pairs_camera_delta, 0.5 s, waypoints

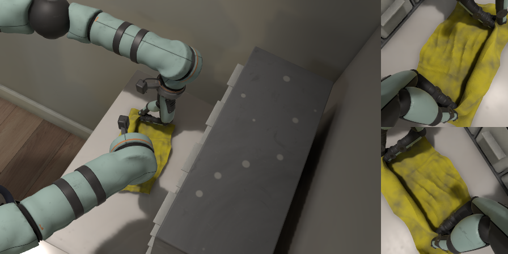R -157 98 904, -71 13 69, 69 33 65, 0, tips 12 33 105, 16 45 106, 3 44 106. L -111 -28 984, -73 10 68, -46 -80 -38, 0, tips 13 -34 105, 18 -43 106, 5 -41 106. Camera 874, 14 -48 -86

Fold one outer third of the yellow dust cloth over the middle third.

R: position x=+3 y=-6 z=-12 rotation rx=-1.0 ry=+2.3 rz=-1.5 grip=+25 thumb thumb_x=+0 thumb_y=-13 thumb_z=-1 index index_x=+2 index_y=+14 index_z=-1 middle middle_x=+0 middle_y=+15 middle_z=-1 | L: position x=+0 y=+0 z=+0 rotation rx=+0.0 ry=+0.0 rz=+0.0 thumb thumb_x=+2 thumb_y=-20 thumb_z=-8 index index_x=-2 index_y=+14 index_z=-6 middle middle_x=+0 middle_y=+6 middle_z=-3
